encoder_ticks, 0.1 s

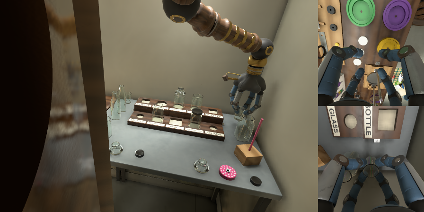R joints -10 65 100 73 -67 -74 -17, 668 -563 116, 1 0 -100, 62 -78 0, 35, tips 0 -28 178, 28 0 178, 1 26 178, -26 0 179. L joints 73 59 -104 108 56 -88 85, 574 354 167, 0 0 -100, -71 -71 0, 59, tips 0 39 179, 40 0 179, 0 -39 179, -39 0 179. Torso joints 510. Base. Camera -99 -190 493, 88 3 -47, 7 -99 7
1935,2784,3188,2882,1286,1209,1849,35,0,-28,178,28,0,178,1,26,178,-26,0,179,2875,2721,867,3278,2689,1048,3012,59,0,39,179,40,0,179,0,-39,179,-39,0,179,510,0,0,2048

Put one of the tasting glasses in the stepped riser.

1868,2797,3202,2971,1288,1182,1831,20,0,-20,174,15,0,172,0,12,172,-12,0,172,2875,2721,866,3277,2689,1048,3012,59,0,39,179,40,0,179,0,-40,179,-40,0,179,511,0,0,2048
